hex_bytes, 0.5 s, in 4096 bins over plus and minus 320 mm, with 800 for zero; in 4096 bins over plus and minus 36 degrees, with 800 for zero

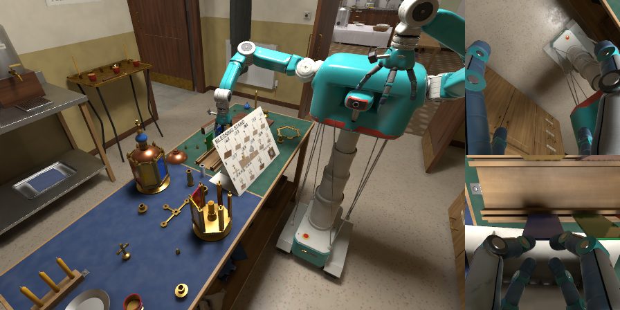R -50 678 1093, 0 100 1, 97 0 24, 24, tips 0 -19 123, 19 0 123, 0 18 123, -19 0 123. L 461 286 696, 0 100 0, -86 0 52, 126, tips 0 73 123, 73 0 123, 0 -73 123, -73 0 123. Base. Camera 1645, 0 60 80, 100 1 0

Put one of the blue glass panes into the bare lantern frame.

805803820800800800CEA800800800800800800800800800800800800800800800800800800000800800800800800800800800800800800800800800800
